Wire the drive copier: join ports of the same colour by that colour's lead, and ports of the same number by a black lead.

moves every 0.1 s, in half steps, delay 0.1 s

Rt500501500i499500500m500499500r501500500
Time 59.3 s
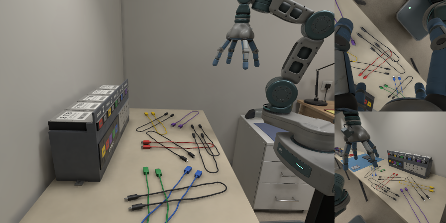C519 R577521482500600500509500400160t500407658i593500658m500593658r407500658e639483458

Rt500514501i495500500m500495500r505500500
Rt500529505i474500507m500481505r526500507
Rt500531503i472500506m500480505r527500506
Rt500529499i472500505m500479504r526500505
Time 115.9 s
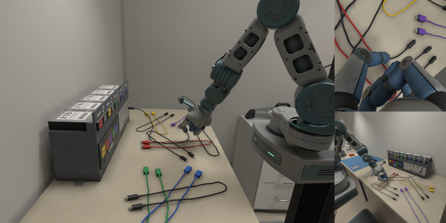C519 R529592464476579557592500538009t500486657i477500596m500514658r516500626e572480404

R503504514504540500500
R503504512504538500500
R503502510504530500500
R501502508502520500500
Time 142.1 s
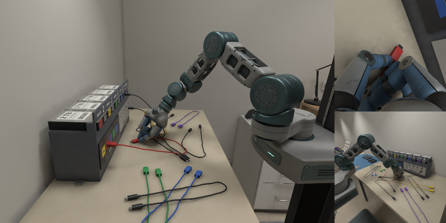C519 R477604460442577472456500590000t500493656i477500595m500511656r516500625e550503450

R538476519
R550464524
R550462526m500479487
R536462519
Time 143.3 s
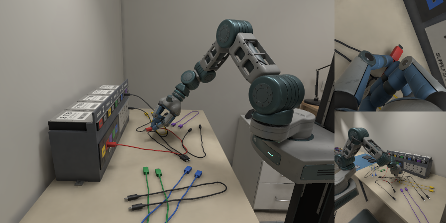C519 R495589466441576475460499592000t500494656i477500595m500512657r516500625e565490446

R557428465502520502500
R527422446502520502500
R498422430502518502500
R479426420502518502500
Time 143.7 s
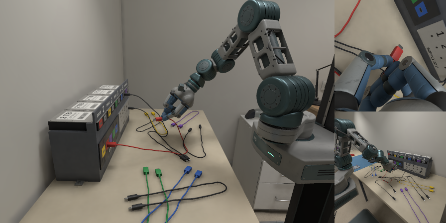C519 R501573456436575486474496596000t500494656i477500595m500512657r516500625e575477427

R471432415502518502500
R468446409502516502500
R466462403502514502500
R465476399502512502500
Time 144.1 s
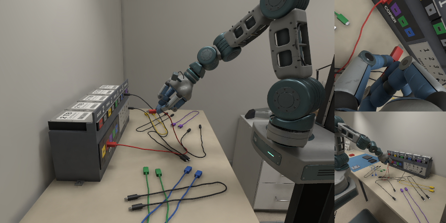C519 R495561437433574495486494599000t500494656i477500595m500512657r516500625e583471406

R463484396502512502500
R463486394502512500500
R463488394504512500500
R461488396504510502500
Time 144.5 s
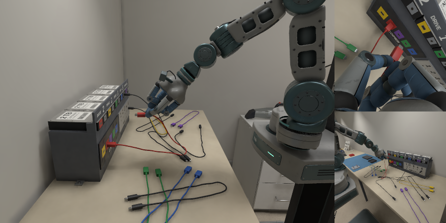C519 R487558415433574502495492600000t500494655i477500595m500512657r516500625e587470395

R458490402502510502500
R447494421502510502500e473518470
R435498444
R438502473500504500500
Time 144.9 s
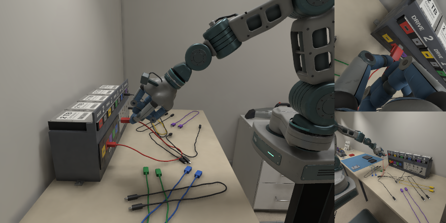C519 R475557397432573507501491600000t500494655i477500595m500512657r516500625e582473389

R446504495500502500500
R470504501
hold
hold
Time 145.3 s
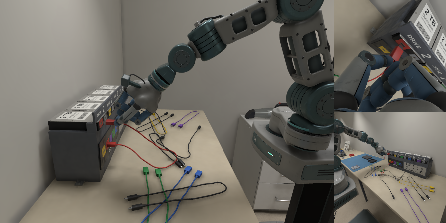C519 R468558397432573508502491600000t500494655i477500595m500512657r516500625e575475389

hold
R496504504496500502500
R489508507492500501500
R487510511
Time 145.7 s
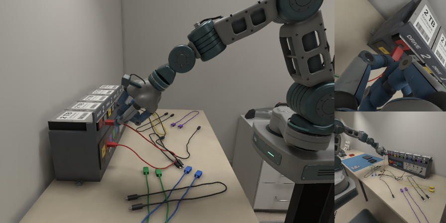C519 R467558397432573506502494600000t500494655i477500595m500512657r516500625e574475390

R487508509
hold
R498500500
R498500500
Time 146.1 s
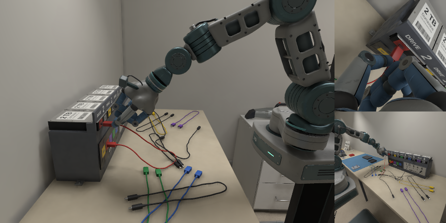C519 R466559398432573505502495600000t500494655i477500595m500512657r516500625e573476391

hold
hold
R496498500
R492498497
R488498499
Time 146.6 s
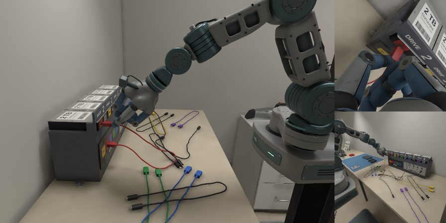C519 R466559398432573505502495600000t500494655i477500595m500512657r516500625e572476391

R482498500
R478498502
R474498502500500502500
R474498500
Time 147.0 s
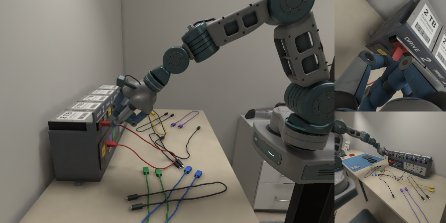C519 R464559398432573505502495600000t500494655i477500595m500512657r516500625e570477391

hold
hold
R496500500i499500501r502500497
R506500501t500509495m500487493
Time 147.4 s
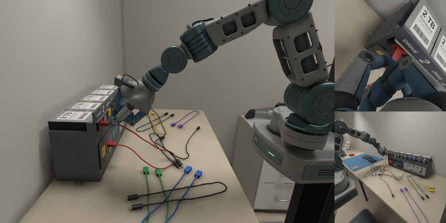C519 R463559398432573506502495600000t500494655i477500595m500512657r516500625e571477391

R508500501
Rr502500498
R504502500t500508495
hold
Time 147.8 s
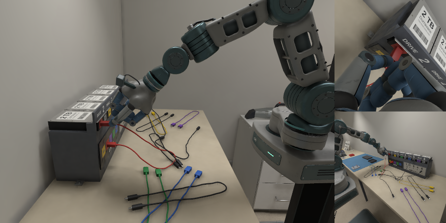C519 R464559398431572505502495600000t500494655i477500595m500512657r516500625e571476391

Rt500498500m500501500
hold
hold
Rt500498500m500501500
Rt500498500m500502500
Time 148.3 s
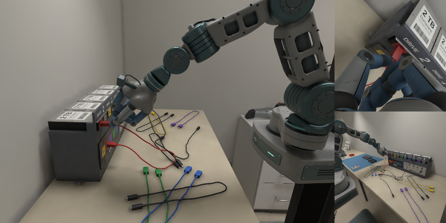C519 R464559398432573505502495600003t500492655i477500595m500514657r516500626e572476391

Rt500498500
Rt500497501
Rt500496501
Rt500496501
Rt500496501
Rt500497501
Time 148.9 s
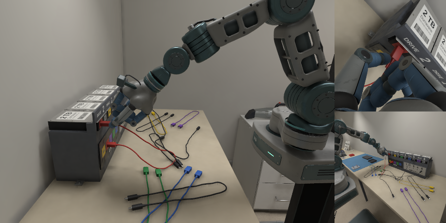C519 R464559398432573505502495600009t500487656i477500595m500515657r516500625e572476391

Rt500498501
Rm500501501
R504496500i499500503r504500495
R524478500
R546462504500502500500
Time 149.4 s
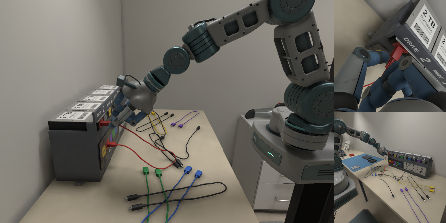C519 R465559398432573505502495600013t500484657i477500595m500516658r516500625e574475391

R547470514500514498500
R534494523498528496500
R518514528498536496500
R512520529500538496500
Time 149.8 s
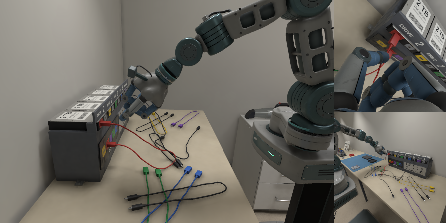C519 R474555402434574514515495599013t500484657i477500595m500516658r516500625e580473389

R509524531498538496500
R507526531498538496500
R507526531498536498500
R507524531498536498500
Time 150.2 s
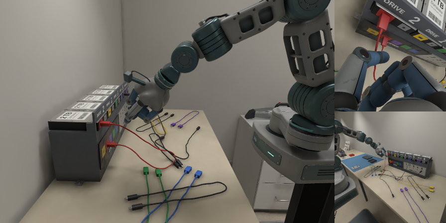C519 R476559409442576530542496591013t500484657i477500595m500516658r516500625e575476386

R507524531498538496500
R507526531498538496500
R507526533498538498500
R507524533496536498500
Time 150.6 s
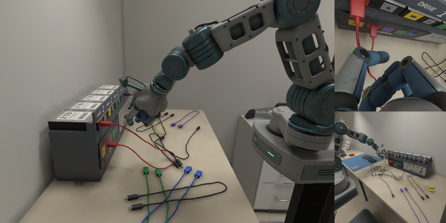C519 R478565416454578543565496576013t500484657i477500595m500516658r516500625e568480384

R507524533496536498500
R505526533496538498500
R505526533496538498500
R507524533496536498500e464534501
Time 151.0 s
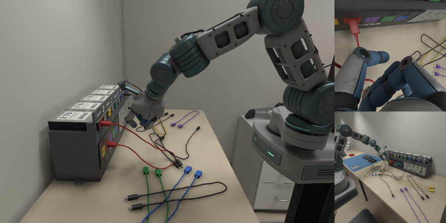C519 R480570423468580551583497556013t500484657i477500595m500516658r516500625e559484385

R507524533496536500500e464534503
R507524533498538500500e457528506
R505526535498538500500
R507526537496536500500
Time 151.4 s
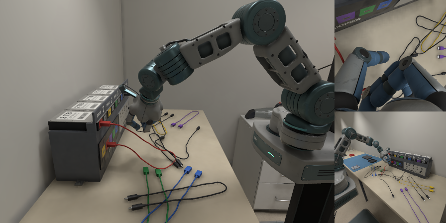C519 R482576430484581556595498531013t500484657i477500595m500516658r516500625e550491386

R509524535496536500500
R507524535496536500500
R505526535496536500500
R507524535496538500500
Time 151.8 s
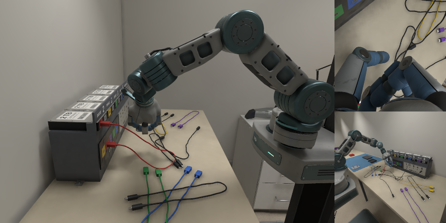C519 R484581437499583556600498504013t500484657i477500595m500516658r516500625e542496390

R507524535496538502500
R507526537496536502500
R507526537496536502500
R507524537496536502500
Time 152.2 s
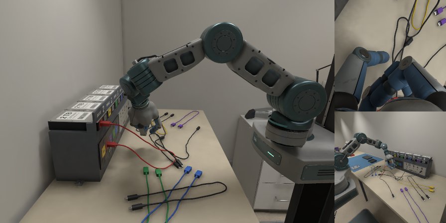C519 R486587445513585551597499477013t500484657i477500595m500516658r516500625e533502397

R507524535496536502500
R509522533498534502500
R506518527498526502500
R504512518498518502500
